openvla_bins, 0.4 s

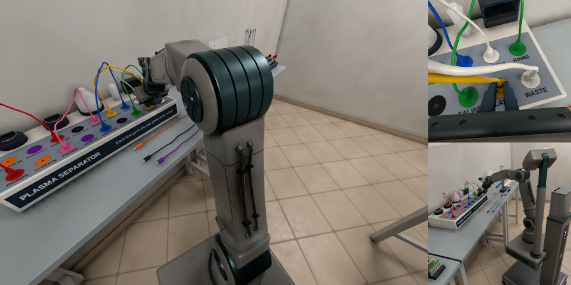R -269 -164 676, -46 20 87, 74 -45 50, 12. Base. Camera 452, 0 -73 -69

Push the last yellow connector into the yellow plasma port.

128 128 127 128 128 128 51 128 128 128
